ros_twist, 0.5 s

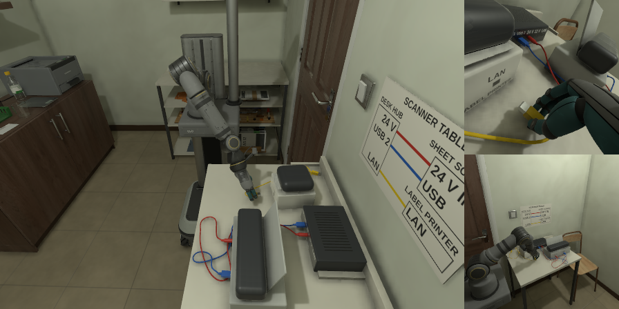R 504 246 812, -13 28 -95, 98 19 -8, 10, tips 13 29 104, 20 52 105, 5 51 106. Base. Camera 1174 208 1494, -81 -4 -59, -4 100 -2

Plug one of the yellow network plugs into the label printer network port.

twist: {linear: {x: 0.000, y: 0.023, z: 0.000}, angular: {x: 0.00, y: -0.01, z: 0.00}}
gripper: {position: 0.000}
thumb: {thumb_x: 0.000, thumb_y: 0.000, thumb_z: 0.000}
index: {index_x: 0.000, index_y: 0.000, index_z: 0.000}
middle: {middle_x: 0.000, middle_y: 0.000, middle_z: 0.000}
cmd_vel: {linear: {x: 0.000, y: 0.000}, angular: {z: 0.000}}
